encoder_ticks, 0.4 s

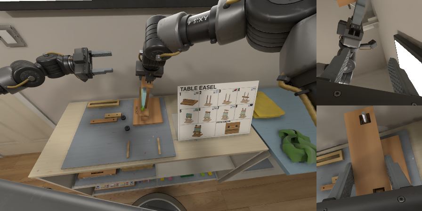R joints 123 -14 -121 79 -42 5 -1, 617 146 1042, 51 29 -81, 26 -95 -18, 50. L joints 80 73 -81 105 -3 39 56, 556 282 1147, 33 -94 -1, 82 28 50, 65. Torso joints 685. Camera 129 13 1380, 68 11 -73, 15 -99 0
3447,1883,667,2944,1567,2099,2041,50,2960,2881,1131,3242,2010,2494,2687,65,685

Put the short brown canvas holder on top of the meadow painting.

3424,1884,681,2940,1552,2078,2030,40,2960,2880,1130,3241,2010,2494,2686,65,685
